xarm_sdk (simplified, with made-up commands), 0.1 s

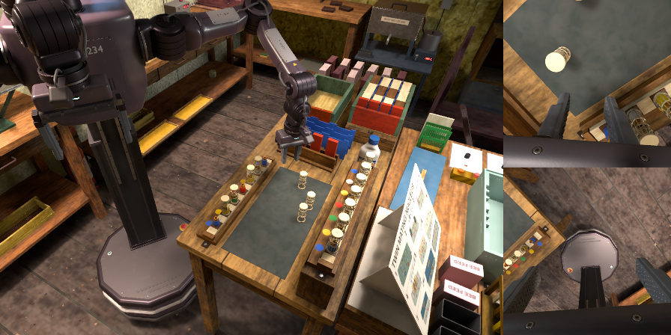R 444 -11 494, 0 0 -100, 0 -100 0, 110. L 280 549 128, 0 0 -100, -11 -99 0, 39. Base. Camera 986 46 864, -66 33 -68, 43 90 2
right.set_servo_cartesian([443.6, -11.3, 494.5, 179.9, 0.1, 0.0])
right.set_gripper_position(850)
left.set_servo_cartesian([279.5, 549.0, 128.1, 179.7, 0.2, -6.2])
left.set_gripper_position(301)
base.move(0.0, 0.0, 0.0)

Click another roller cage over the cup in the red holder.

right.set_servo_cartesian([443.4, -11.4, 494.6, 179.8, 0.2, 0.0])
left.set_servo_cartesian([303.6, 576.8, 104.8, 180.0, 0.1, -6.3])
base.move(0.0, -0.1, 0.0)
